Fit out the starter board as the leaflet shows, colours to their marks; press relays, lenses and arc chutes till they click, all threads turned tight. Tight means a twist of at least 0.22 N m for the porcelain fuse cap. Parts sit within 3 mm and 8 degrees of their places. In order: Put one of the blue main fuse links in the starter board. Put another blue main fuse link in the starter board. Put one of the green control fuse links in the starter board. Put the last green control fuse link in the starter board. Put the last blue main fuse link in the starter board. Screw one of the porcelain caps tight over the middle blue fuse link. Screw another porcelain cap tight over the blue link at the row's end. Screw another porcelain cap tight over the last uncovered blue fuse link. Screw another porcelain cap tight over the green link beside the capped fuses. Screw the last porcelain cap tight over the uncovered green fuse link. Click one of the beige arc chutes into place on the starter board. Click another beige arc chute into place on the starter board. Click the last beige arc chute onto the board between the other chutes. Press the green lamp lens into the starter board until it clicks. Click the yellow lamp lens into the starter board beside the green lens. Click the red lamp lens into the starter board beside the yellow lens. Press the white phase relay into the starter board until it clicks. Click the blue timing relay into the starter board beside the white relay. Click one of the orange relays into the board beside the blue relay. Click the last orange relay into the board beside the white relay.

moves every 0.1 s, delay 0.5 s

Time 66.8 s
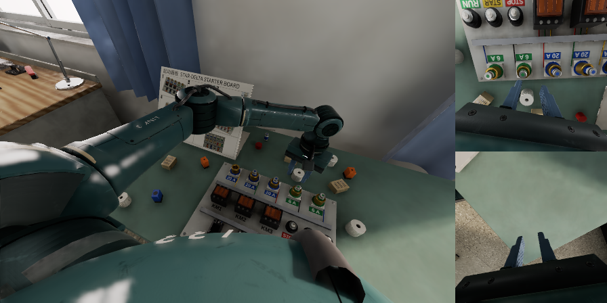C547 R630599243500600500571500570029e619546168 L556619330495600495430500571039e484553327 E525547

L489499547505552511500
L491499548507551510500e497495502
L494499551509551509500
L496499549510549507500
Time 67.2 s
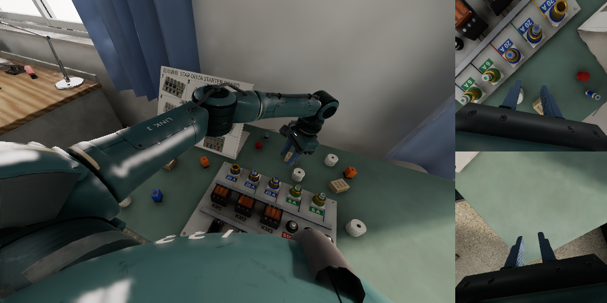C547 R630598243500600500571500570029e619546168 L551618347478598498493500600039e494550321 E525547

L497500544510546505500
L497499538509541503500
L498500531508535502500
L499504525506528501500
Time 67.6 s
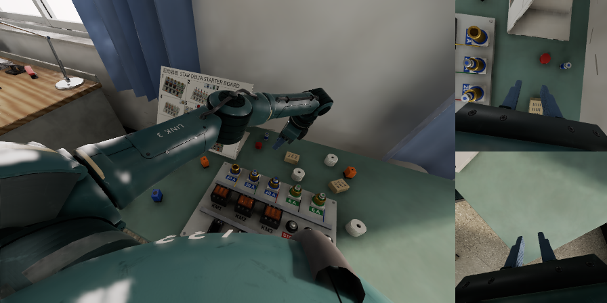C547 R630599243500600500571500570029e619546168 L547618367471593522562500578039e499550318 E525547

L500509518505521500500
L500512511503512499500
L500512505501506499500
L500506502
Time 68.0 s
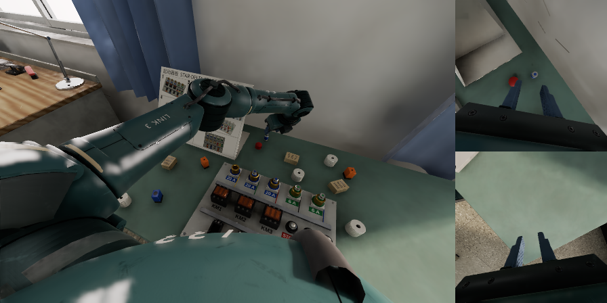C547 R630599243500600500571500570029e619546168 L546618385488587548597500524039e488548326 E525547

hold
hold
hold
hold
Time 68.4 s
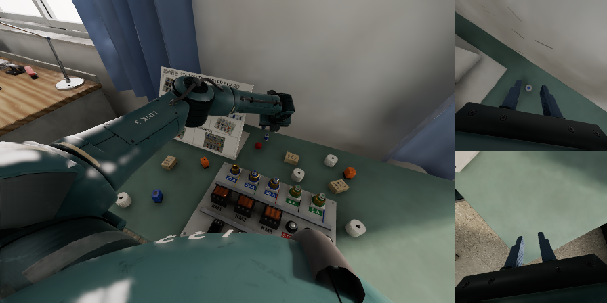C547 R630599243500600500571500570029e619546168 L545622393504583555600500493039e480550329 E525547

L501507500500500500490
L501513500
L501518499
L500517500
L500515499
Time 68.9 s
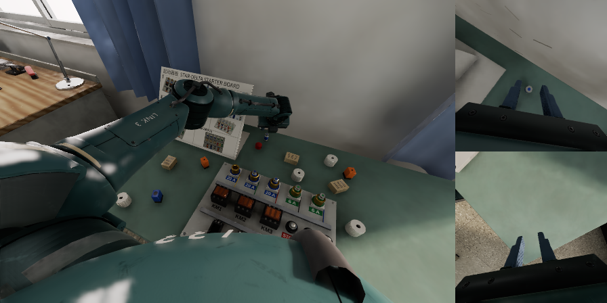C547 R630599243500600500571500570029e619546168 L545623394506583555600499491039e480551329 E525547

L500510500
L500505500
L500502500
hold
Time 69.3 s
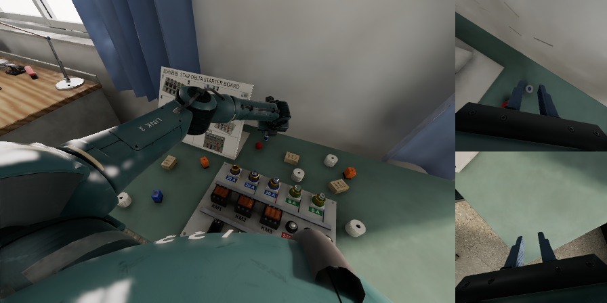C547 R630599243500600500571500570029e619546168 L545629394505583555600499491029e482554328 E525547

L500500500500500500471
hold
hold
hold
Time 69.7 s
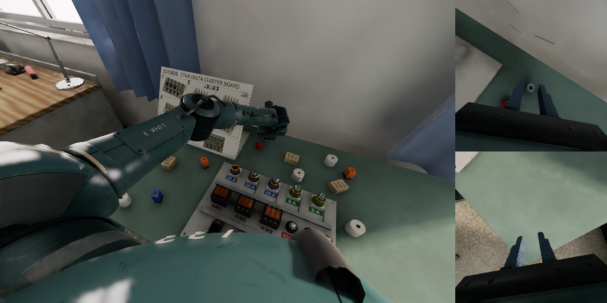C547 R630599243500600500571500570029e619546168 L545632394506583555600499491029e483557327 E525547

hold
hold
hold
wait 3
L500491500e499490503
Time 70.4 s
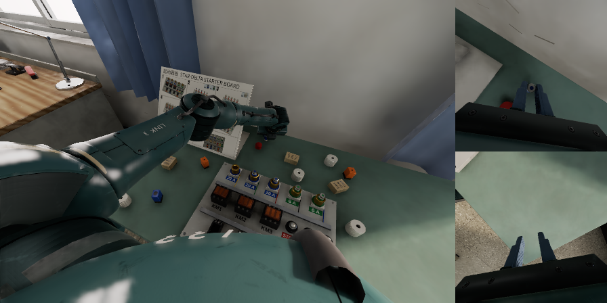C547 R630599243500600500571500570029e619546168 L545632394506583555600499491016e483557327 E525547

L500480499
L498467499
L496462496
L490466488
L483476476
Re500500500 L473487465e462475511
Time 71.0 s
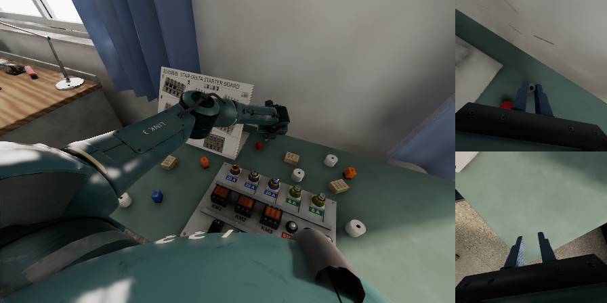C547 R630599243500600500571500570029e619546168 L546630394506583556600499491016e483556327 E525547

L466496457e460478509
L462502453
L462502452
L462502452499499501500
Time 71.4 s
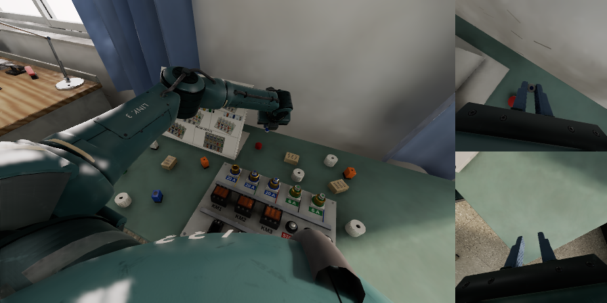C547 R630599243500600500571500570029e619546168 L543616390506583556600499491016e476545331 E525547

L463502452
L466502456
L470502461
L475505469e484497499
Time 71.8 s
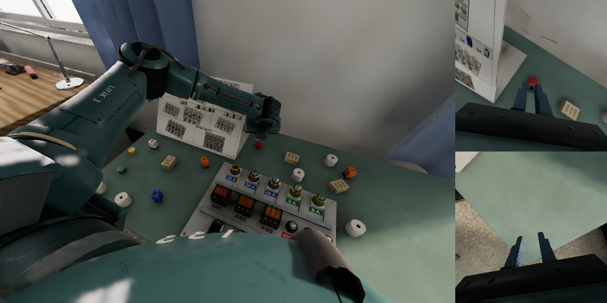C547 R630599243500600500571500570029e619546168 L529613373506583556600499491016e459536336 E525547

L481507476e491500499
L489510486
L494512493
L498507498
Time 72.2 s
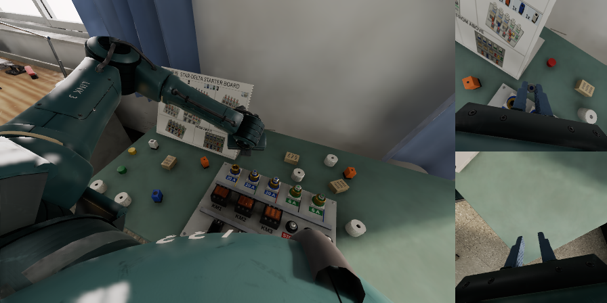C547 R630599243500600500571500570029e619546168 L514613354506583556600499491016e445534336 E525547

hold
hold
hold
hold
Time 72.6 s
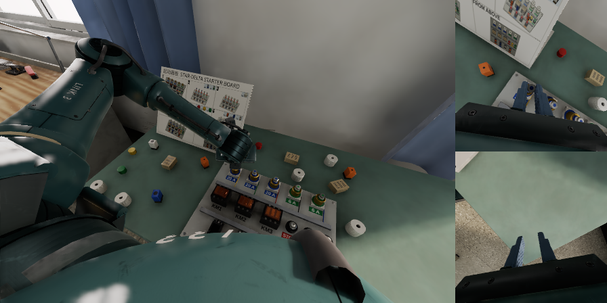C547 R630599243500600500571500570029e619546168 L507616346505583556600499491016e440535335 E525547

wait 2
L501506500
L501512501
L501516501
L500515500
L500514499
L500512500
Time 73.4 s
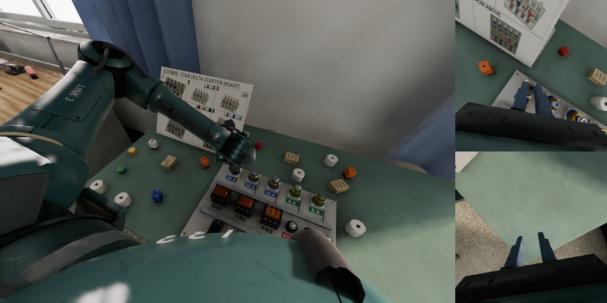C547 R630599243500600500571500570029e619546168 L507618345505583556600499491016e441536335 E525547

L500507500
hold
hold
L500501500500500500513
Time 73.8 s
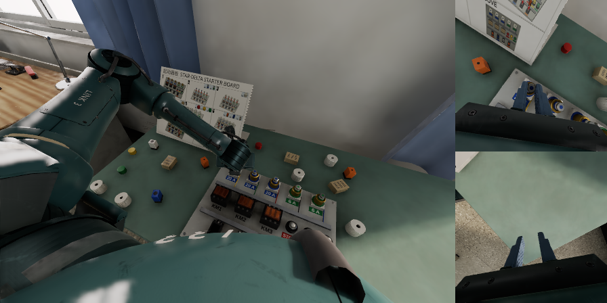C547 R630599243500600500571500570029e619546168 L507624346506583556600499491016e442539336 E525547

L500500500
hold
hold
hold
hold
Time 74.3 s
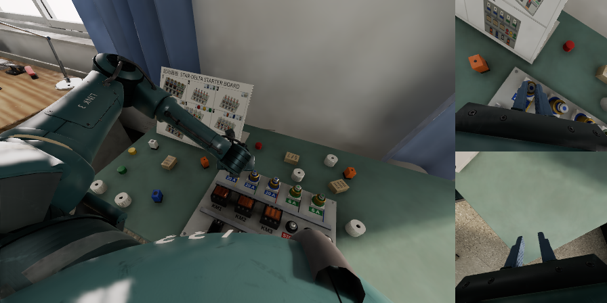C547 R630599243500600500571500570029e619546168 L508626346505583556600499491016e443541336 E525547

hold
L498490500
L495481498499499500500
L484477495497496500500
L471480491495492500533
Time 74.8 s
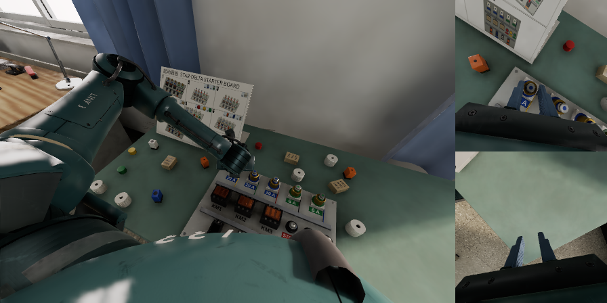C547 R630599243500600500571500570029e619546168 L508626346505583556600499491029e443541336 E525547

L455489487492487500500
L445497483490483500500
L439502481489481499500e447499480
L438502480489481498500e442500473
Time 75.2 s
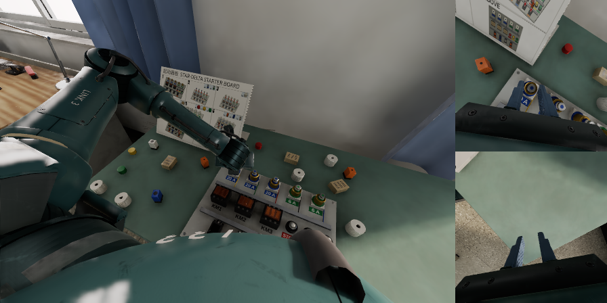C547 R630599243500600500571500570029e619546168 L506621345505583555600499492029e441539336 E525547

L438502480489481497500e437509463
L439502481489481497500e436513454
L438503480489480496500
L440501481490481496500
